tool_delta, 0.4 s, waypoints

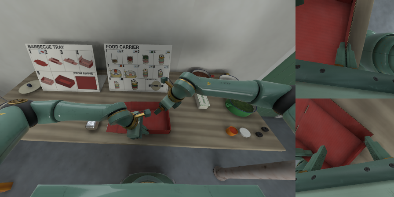R 77 443 296, -31 94 17, 65 7 76, 90. L -7 498 180, 50 87 0, -1 1 -100, 1. Base. Head 0 52. Camera 531, 0 78 62, 100 0 0

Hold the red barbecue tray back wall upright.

R528504508516510453500 L500500500500500500499
